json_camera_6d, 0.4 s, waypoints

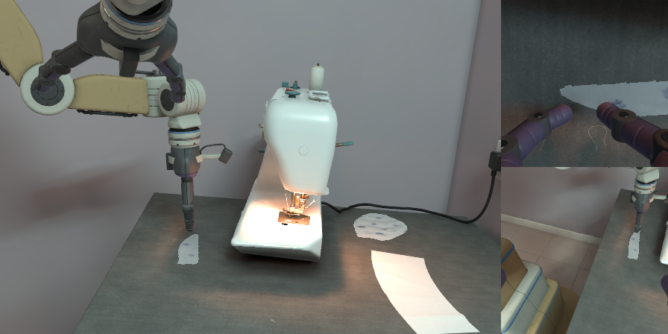R -152 -88 657, -33 34 88, 94 4 33, 126, tips 0 -74 146, 0 74 147. L -116 102 1130, 4 97 24, 7 24 -97, 20, tips 0 18 146, 0 -18 147. Camera 403, 8 -97 -23
{"right": {"position": [-0.152, -0.088, 0.657], "rotation": [-0.073, -0.941, 0.332, 0.943, 0.043, 0.330], "gripper": 0.126, "thumb": [0.000, -0.074, 0.146], "index": [0.000, 0.074, 0.147]}, "left": {"position": [-0.116, 0.102, 1.130], "rotation": [0.996, -0.055, 0.064, 0.075, 0.236, -0.969], "gripper": 0.020, "thumb": [0.000, 0.018, 0.146], "index": [0.000, -0.018, 0.147]}}

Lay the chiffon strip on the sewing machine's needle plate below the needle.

{"right": {"position": [-0.153, -0.088, 0.656], "rotation": [-0.074, -0.941, 0.331, 0.943, 0.042, 0.331], "gripper": 0.126, "thumb": [0.000, -0.074, 0.146], "index": [0.000, 0.074, 0.147]}, "left": {"position": [-0.111, 0.126, 1.139], "rotation": [0.996, 0.029, 0.082, 0.072, 0.241, -0.968], "gripper": 0.020, "thumb": [0.000, 0.018, 0.146], "index": [0.000, -0.018, 0.147]}}
